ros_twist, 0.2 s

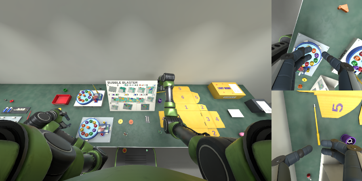R 663 -243 826, 0 0 -100, -99 -14 0, 19, tips 0 -19 129, 12 17 131, -12 18 131. L 296 482 914, 0 0 -100, 94 34 0, 25, tips 0 22 146, 12 -21 147, -12 -21 147. Base. Head 0 54. Camera 106 1 1565, 58 0 -81, 0 -100 0

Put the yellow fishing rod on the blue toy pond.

right_twist: {linear: {x: -0.015, y: 0.001, z: -0.130}, angular: {x: 0.04, y: 0.00, z: 0.06}}
right_gripper: {position: 0.019}
right_thumb: {thumb_x: 0.000, thumb_y: 0.000, thumb_z: 0.000}
right_index: {index_x: 0.000, index_y: 0.000, index_z: 0.000}
right_middle: {middle_x: 0.000, middle_y: 0.000, middle_z: 0.000}
left_twist: {linear: {x: 0.000, y: 0.000, z: 0.000}, angular: {x: 0.00, y: 0.00, z: 0.00}}
left_gripper: {position: 0.025}
left_thumb: {thumb_x: 0.000, thumb_y: 0.000, thumb_z: 0.000}
left_index: {index_x: 0.000, index_y: 0.000, index_z: 0.000}
left_middle: {middle_x: 0.000, middle_y: 0.000, middle_z: 0.000}
cmd_vel: {linear: {x: 0.000, y: 0.000}, angular: {z: 0.00}}
head: {pan: 0.00, tilt: 0.00}
